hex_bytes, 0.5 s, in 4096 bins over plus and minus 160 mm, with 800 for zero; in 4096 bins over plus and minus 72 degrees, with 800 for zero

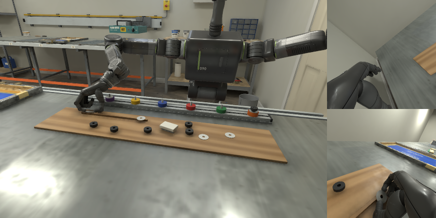R -287 334 663, -4 88 -47, -94 -19 -27, 15, tips 17 24 106, 17 65 108, 6 43 74, -10 40 66, -22 39 60. L 562 4 581, 0 100 0, 20 0 98, 96, tips 15 12 123, 21 -106 124, 4 -106 125, -13 -107 122, -28 -104 102. Base. Camera 337, 1 42 91, 100 -2 0

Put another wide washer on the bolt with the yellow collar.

800800800800800800FFF7FF8317E980B7CB7DB8007FF7D88018017DB8098007E4800800800800800800000800800800800800800800800800800800800800800800800800800
